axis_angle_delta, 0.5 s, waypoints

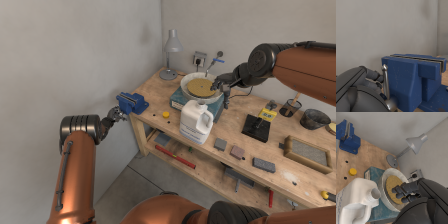R 384 -282 410, 0 0 -100, 100 0 0, 81, tips 13 -10 103, 18 89 104, 3 90 105, -11 90 102. L 701 126 81, 43 -66 -61, -90 -33 -28, 61, tips 13 11 103, 9 -89 102, 5 -37 62, -9 -34 55. Camera 58 -17 745, 65 -16 -74, -23 -97 0

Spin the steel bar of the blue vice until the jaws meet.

right position: -0.1 -0.1 0.0; rotation: 0.56 -0.78 0.27 0.1
left position: -3.6 -4.5 -7.3; rotation: 0.35 -0.52 -0.78 1.0; gripper: 5.6; thumb: 0.0 0.0 0.0; index: 0.6 1.1 0.4; middle: 0.0 0.0 0.1; ring: 0.0 0.0 0.0
